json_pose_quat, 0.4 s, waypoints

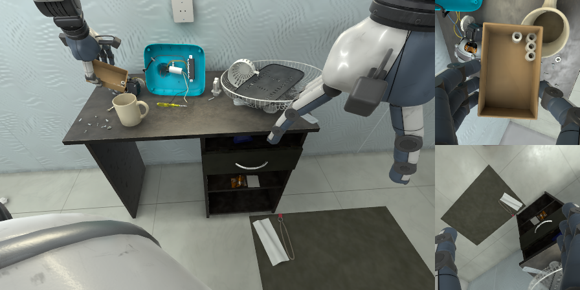R 460 24 1062, 0 0 -100, 0 100 0, 126, tips 0 -75 145, 23 74 147, 0 74 147, -23 74 147. L 538 711 943, 27 31 -91, -77 -50 -40, 68, tips 0 45 145, 23 -40 147, 0 -40 147, -23 -40 147. Camera 217 45 1259, 58 39 -72, 56 -83 0
{"right": {"position": [0.460, 0.024, 1.062], "rotation": [0.000, 0.000, -1.000, 0.000], "gripper": 0.126, "thumb": [0.000, -0.075, 0.145], "index": [0.023, 0.074, 0.147], "middle": [0.000, 0.074, 0.147], "ring": [-0.023, 0.074, 0.147]}, "left": {"position": [0.538, 0.711, 0.943], "rotation": [0.206, -0.865, 0.455, -0.049], "gripper": 0.068, "thumb": [0.000, 0.045, 0.145], "index": [0.023, -0.040, 0.147], "middle": [0.000, -0.040, 0.147], "ring": [-0.023, -0.040, 0.147]}}

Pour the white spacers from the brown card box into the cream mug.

{"right": {"position": [0.460, 0.025, 1.062]}, "left": {"position": [0.529, 0.730, 0.942], "rotation": [0.219, -0.866, 0.447, -0.044], "gripper": 0.053, "thumb": [0.000, 0.038, 0.145], "index": [0.023, -0.036, 0.147], "middle": [0.000, -0.036, 0.147], "ring": [-0.023, -0.037, 0.147]}}
